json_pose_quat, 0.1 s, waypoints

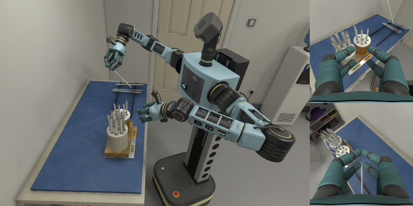R 494 -229 339, 54 45 -71, 51 -85 -16, 0, tips 18 -7 131, 19 7 130, -19 11 131, -19 -8 132. L 423 106 263, 38 -76 -53, -89 -45 0, 27, tips 19 21 131, 19 -22 131, -19 -22 131, -19 22 131. Base. Camera 668 727 795, -35 -73 -58, -92 39 7
{"right": {"position": [0.494, -0.229, 0.339], "rotation": [0.169, -0.900, -0.217, -0.339], "gripper": 0.000, "thumb": [0.018, -0.007, 0.131], "index": [0.019, 0.007, 0.130], "middle": [-0.019, 0.011, 0.131], "ring": [-0.019, -0.008, 0.132]}, "left": {"position": [0.423, 0.106, 0.263], "rotation": [0.254, 0.744, -0.458, 0.415], "gripper": 0.027, "thumb": [0.019, 0.021, 0.131], "index": [0.019, -0.022, 0.131], "middle": [-0.019, -0.022, 0.131], "ring": [-0.019, 0.022, 0.131]}, "base": [0.000, 0.000, 0.000]}

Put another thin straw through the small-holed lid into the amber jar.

{"right": {"position": [0.513, -0.106, 0.389], "rotation": [0.316, -0.714, -0.376, -0.499], "thumb": [0.019, -0.005, 0.130], "index": [0.019, 0.004, 0.129], "middle": [-0.019, 0.007, 0.130], "ring": [-0.019, -0.003, 0.129]}, "left": {"rotation": [0.251, 0.748, -0.457, 0.410], "index": [0.019, -0.023, 0.131]}, "base": [0.000, 0.001, 0.000]}
